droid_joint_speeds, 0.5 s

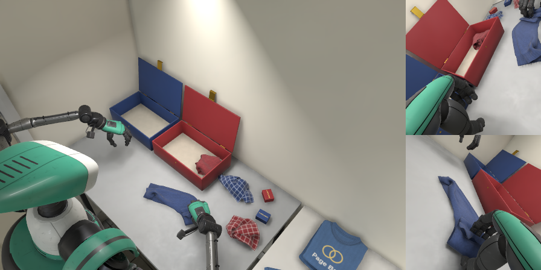R joints 46 69 -63 114 95 -31 -38, 448 -147 23, 11 22 -97, 46 85 25, 46, tips 15 16 124, 21 76 126, 4 76 125, -13 76 122, -28 76 109. L joints 118 92 -115 120 92 -48 -11, 450 314 135, 1 1 -100, -81 59 -1, 36, tips 15 -21 124, 21 -72 125, 4 -72 125, -12 -72 121, -27 -75 109. Torso joints 228. Base. Camera 0 -621 1205, 50 47 -73, 67 -74 -1

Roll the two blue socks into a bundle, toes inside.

[-0.01, 0.00, 0.00, 0.00, 0.00, 0.01, 0.00, 0.70, 0.000, 0.010, 0.000, 0.000, -0.018, 0.000, 0.000, -0.014, 0.000, 0.000, -0.014, 0.000, 0.000, -0.016, 0.000, 0.00, 0.00, 0.00, 0.00, 0.00, 0.00, 0.00, 0.62, 0.000, 0.000, 0.000, 0.000, 0.000, 0.000, 0.000, 0.000, 0.000, 0.000, 0.000, 0.000, 0.000, 0.000, 0.000, 0.000, 0.000, 0.000, 0.000]
